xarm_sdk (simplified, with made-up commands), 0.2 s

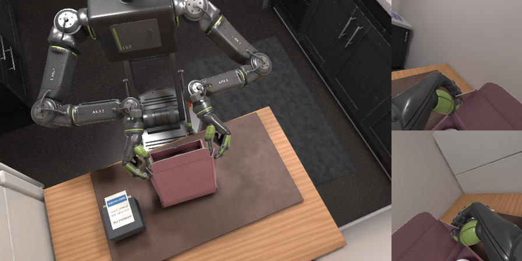R 591 -29 208, 75 51 -41, 56 -83 0, 0, tips 15 38 123, 24 50 124, 6 51 125, -10 42 56, -22 42 51. L 566 192 207, 85 -34 -40, -37 -93 0, 0, tips 16 -39 123, 23 -51 124, 7 -53 125, -10 -43 56, -22 -42 51. Camera 882 89 1139, -41 6 -91, 18 98 -2
right.set_servo_cartesian([591.5, -28.8, 207.6, 179.8, -65.9, 34.5])
right.set_gripper_position(0)
right.move_thumb(15.3, 37.5, 123.2)
right.move_index(23.6, 50.2, 124.2)
right.move_middle(6.1, 51.0, 125.1)
right.move_ring(-10.5, 42.4, 56.0)
right.move_little(-22.0, 41.7, 51.1)
left.set_servo_cartesian([565.9, 192.5, 206.8, 179.4, -66.1, -21.2])
left.set_gripper_position(0)
left.move_thumb(15.5, -38.9, 123.4)
left.move_index(22.8, -51.4, 124.3)
left.move_middle(7.0, -53.0, 124.9)
left.move_ring(-10.0, -43.0, 55.8)
left.move_little(-21.8, -41.6, 51.3)

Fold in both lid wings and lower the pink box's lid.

right.set_servo_cartesian([570.8, -17.0, 194.9, 179.8, -67.4, 30.5])
right.set_gripper_position(5)
right.move_thumb(16.1, 45.7, 120.5)
right.move_index(22.1, 46.7, 123.0)
right.move_middle(5.5, 43.8, 121.3)
right.move_ring(-10.7, 42.6, 55.7)
right.move_little(-21.3, 40.8, 51.7)
left.set_servo_cartesian([549.0, 176.1, 193.1, 179.2, -67.9, -17.0])
left.move_thumb(16.1, -46.2, 120.5)
left.move_index(22.7, -48.0, 123.1)
left.move_middle(5.9, -45.2, 122.0)
left.move_ring(-10.1, -43.3, 55.6)
left.move_little(-21.2, -40.7, 52.0)
